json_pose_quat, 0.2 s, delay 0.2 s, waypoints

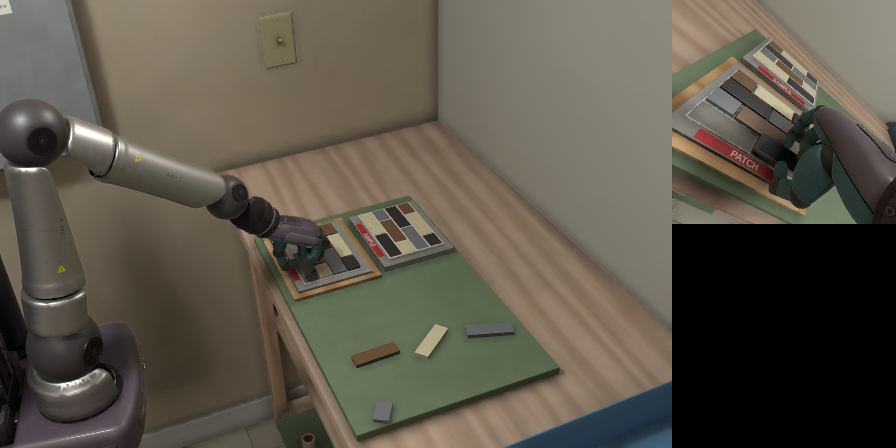R 477 191 44, 8 1 -100, 98 16 8, 11, tips 17 29 107, 18 64 108, 7 45 63, -10 42 56, -22 42 51. Base. Camera 344 -1052 969, 13 82 -56, 98 -20 -7
{"arm": {"position": [0.477, 0.191, 0.044], "rotation": [0.026, 0.649, 0.760, 0.029], "gripper": 0.011, "thumb": [0.017, 0.029, 0.107], "index": [0.018, 0.064, 0.108], "middle": [0.007, 0.045, 0.063], "ring": [-0.010, 0.042, 0.056], "little": [-0.022, 0.042, 0.051]}, "base": [0.000, 0.000, 0.000]}

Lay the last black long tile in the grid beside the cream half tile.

{"arm": {"position": [0.477, 0.191, 0.037], "rotation": [0.026, 0.646, 0.763, 0.031], "gripper": 0.000, "thumb": [0.017, 0.035, 0.104], "index": [0.019, 0.057, 0.105], "ring": [-0.010, 0.041, 0.056], "little": [-0.021, 0.041, 0.051]}, "base": [-0.001, 0.000, 0.000]}
